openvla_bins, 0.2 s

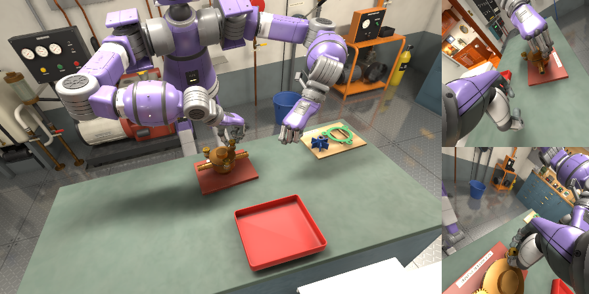R 37 -22 764, 11 74 66, 84 -43 34, 19, tips 15 29 124, 24 63 125, 6 63 126, -10 40 66. L 225 -21 717, 11 74 66, 75 -50 43, 16, tips 17 -25 106, 17 -68 107, 6 -44 75, -10 -40 66. Base. Camera 607, -12 -74 -66

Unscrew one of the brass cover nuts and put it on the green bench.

128 128 128 127 122 122 42 128 129 127 128 129 128 127 125 128 128 128 128 128 128 128 128 128 128 42 128 128 128 128 128 128 128 128 128 128 128 128 128 128 128
